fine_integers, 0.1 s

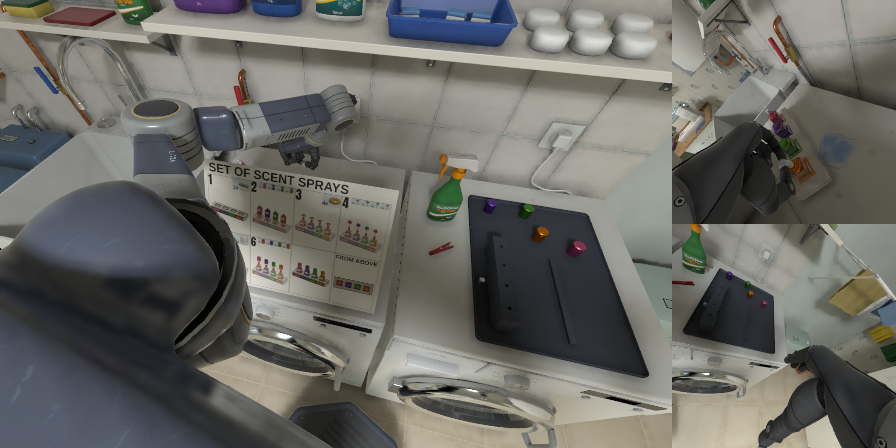R 344 -342 255, 0 0 -100, 100 0 0, 96, tips 15 -12 123, 21 106 124, 4 106 125, -13 107 122, -28 104 102. L 500 490 157, 0 0 -100, 12 -99 0, 2, tips 18 -34 106, 18 -57 108, 7 -45 63, -10 -43 56, -22 -42 51. Base. Head 39 52. Camera 91 48 674, 48 39 -79, 63 -78 0
34402,-34173,25491,-22201,-22195,15,9600,1499,-1206,12306,2110,10566,12424,397,10633,12532,-1252,10669,12162,-2813,10437,10222,49954,49036,15723,31342,1959,-19,193,1762,-3388,10622,1848,-5664,10820,667,-4499,6256,-984,-4314,5614,-2182,-4174,5119,0,0,0,6809,9060

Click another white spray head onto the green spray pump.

34410,-34194,25489,-22198,-22188,4,9600,1492,-1200,12307,2113,10562,12425,393,10631,12533,-1256,10666,12164,-2816,10434,10224,47967,53624,14995,31122,4200,-22,0,1782,-4105,10298,2050,-4633,10198,668,-4501,6249,-994,-4338,5603,-2132,-4130,5149,-6,15,2,6806,9060
